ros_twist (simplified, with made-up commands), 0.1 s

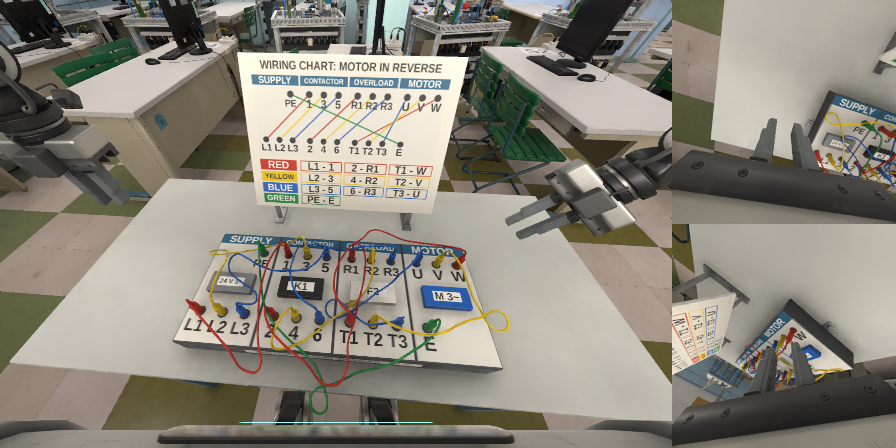R 383 -342 168, 4 58 -81, -66 -60 -46, 21. L 411 401 215, 0 0 -100, 1 -100 0, 21. Base. Head 0 50. Camera 117 0 491, 64 0 -77, 0 -100 0

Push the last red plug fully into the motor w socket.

right_twist: {linear: {x: 0.033, y: -0.069, z: 0.034}, angular: {x: -0.77, y: -0.37, z: 0.83}}
right_gripper: {position: 0.021}
left_twist: {linear: {x: 0.000, y: 0.000, z: 0.000}, angular: {x: 0.00, y: 0.00, z: 0.00}}
left_gripper: {position: 0.021}
cmd_vel: {linear: {x: 0.000, y: 0.000}, angular: {z: 0.00}}
head: {pan: 0.00, tilt: 0.00}
